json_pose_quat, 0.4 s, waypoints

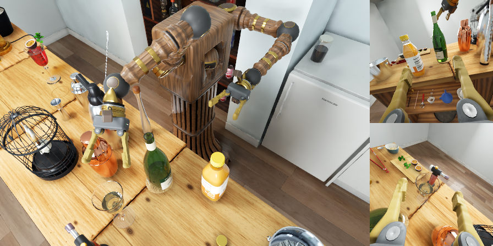R 283 -693 1265, 46 -72 -52, -84 -54 0, 100. L 375 -263 1161, 3 -100 -3, -100 -3 0, 90. Camera 665 -781 1828, -42 45 -79, 76 65 -4
{"right": {"position": [0.283, -0.693, 1.265], "rotation": [0.235, 0.764, -0.420, 0.430], "gripper": 0.100}, "left": {"position": [0.375, -0.263, 1.161], "rotation": [0.485, 0.515, -0.499, 0.501], "gripper": 0.090}}

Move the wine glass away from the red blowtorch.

{"right": {"position": [0.274, -0.701, 1.297], "rotation": [0.233, 0.766, -0.417, 0.430]}, "left": {"rotation": [0.484, 0.516, -0.499, 0.500]}}
